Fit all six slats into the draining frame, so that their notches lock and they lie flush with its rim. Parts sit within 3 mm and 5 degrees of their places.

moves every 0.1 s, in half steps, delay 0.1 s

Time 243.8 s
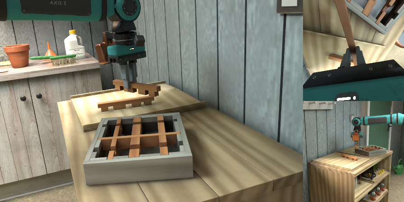C518 R480560473501600498421500439016

R512492455498582499500
R512492456498582499500
R511494455499582497500
R512494455499584498500
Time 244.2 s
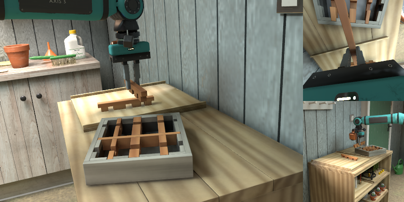C518 R482559465500600497401500486016

R510494457498584498500
R511496456498584500500
R512498455498584500500
R510498455498582500500
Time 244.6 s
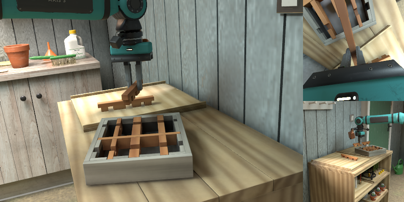C518 R484559459499600496404500527016

R511500454498582501500
R512500452498582501500
R512504452498584501500
R514506450499584498500
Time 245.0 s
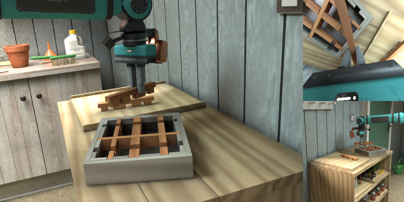C518 R486559451496600497430500572016

R513508449499584499500
R514512448500580500500
R513516450499576502500
R512522453499568502500
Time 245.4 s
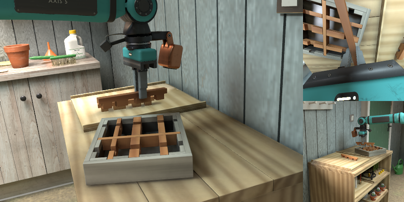C518 R489561444495600498464500593016

R510528463500556500500
R506534473500544500500
R502536484500528500500
R501532492
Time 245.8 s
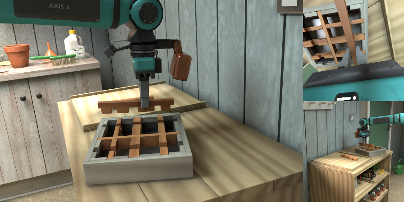C518 R490566438494600500495500600016

R500520496
R498510498
hold
hold
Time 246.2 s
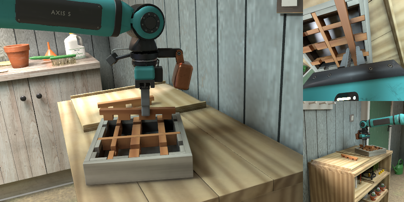C518 R491570437494600500499500600016

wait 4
R498498502
hold
hold
hold
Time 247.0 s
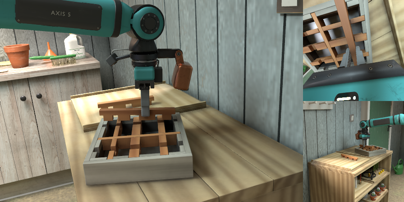C518 R490570438494600500499500600016

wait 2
R500504498500502500500
R500508498
R500512500
R500512500
R500512500
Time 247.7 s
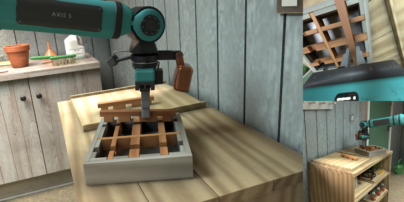C518 R491571438494600500500500600016

R498514498
R498514498
R498514498
R500510500
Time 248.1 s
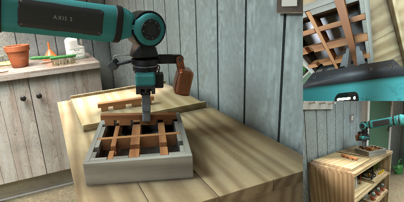C518 R491574438494600500499500600016

R502506500500500498500
R504504500500500496500
R506504500500500496500
R504506500500500496500
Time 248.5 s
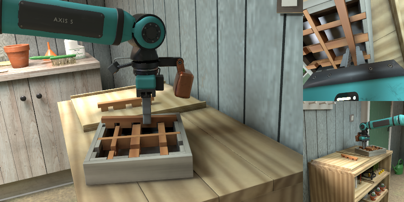C518 R491575438495600500499500600016

R502506500500500494500
R500508498
R500510498500500494500
R498512498
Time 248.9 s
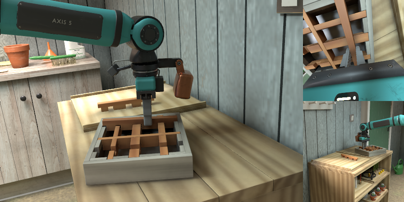C518 R492577438498600500499500600016

R498512500500500496500
R496512500
R496510500
R496508498500500498500
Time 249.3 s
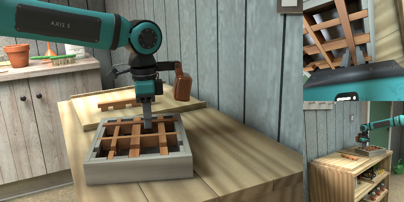C518 R492579438500600500499500600016

R498502498
hold
hold
R498498500500500500500
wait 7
R498498498500500500512
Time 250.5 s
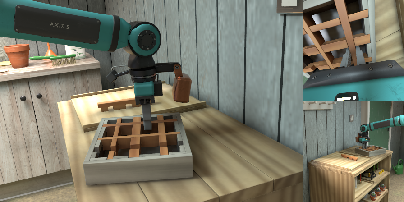C518 R491579438500600500499500600016

hold
hold
hold
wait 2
R498482500
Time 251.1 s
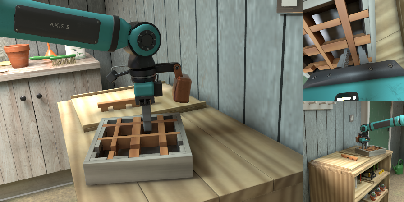C518 R491579438500600500499500600028

R498466502500500498503
R496442514
R494426532500498500504
R488426566500494500500
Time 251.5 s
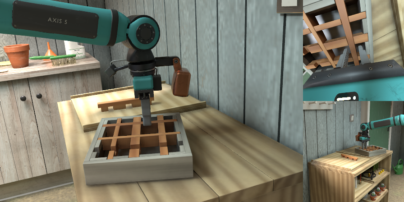C518 R491572439501600500499500600035

R483434594500492500504
R478450618500490500500
R476462627500488500503
R476476631500488500500
